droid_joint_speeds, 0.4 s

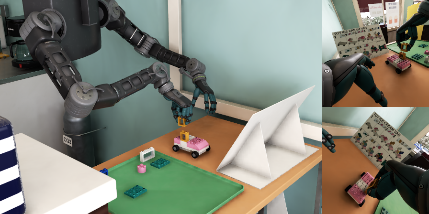R joints 44 22 -71 102 13 -87 74, 507 -9 132, 0 0 -100, 100 -8 0, 15, tips 22 25 124, 16 65 125, 7 45 63, -10 43 56. L joints 14 50 -32 98 83 -41 -13, 508 202 107, -8 -44 -90, -86 48 -16, 96, tips 15 12 123, 21 -106 124, 4 -106 125, -13 -107 122. Torso joints 471. Base. Camera 1084 -1497 776, -39 86 -34, 92 40 -3

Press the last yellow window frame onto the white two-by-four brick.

[0.01, -0.44, 0.02, -0.53, -0.19, -0.20, 0.33, 1.00, -0.004, -0.001, 0.001, 0.000, -0.003, 0.000, 0.000, 0.000, 0.000, 0.000, 0.000, 0.000, 0.00, 0.00, 0.00, 0.00, 0.00, 0.00, 0.00, 0.00, 0.000, 0.000, 0.000, 0.000, 0.000, 0.000, 0.000, 0.000, 0.000, 0.000, 0.000, 0.000, 0.000, 0.000, 0.000, 0.000]
